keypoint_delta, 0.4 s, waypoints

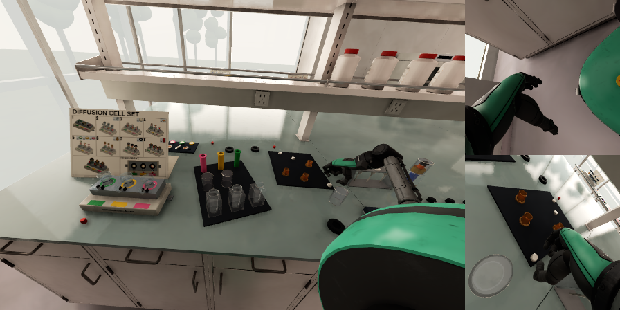R 480 454 530, 0 100 0, -48 0 88, 17, tips 17 24 107, 17 69 107, 6 43 74, -10 40 66, -21 39 60. L -312 925 -182, -7 98 -20, 47 -14 -87, 96, tips 15 12 123, 21 -106 124, 4 -106 125, -13 -107 122, -28 -104 102. Base. Head -32 28. Camera 1344, 3 54 84, 100 -5 0

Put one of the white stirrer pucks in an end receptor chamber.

R500506499498500503498499503t500500500i500500500m500500500r500500500l500500500 L500500500 B500500500
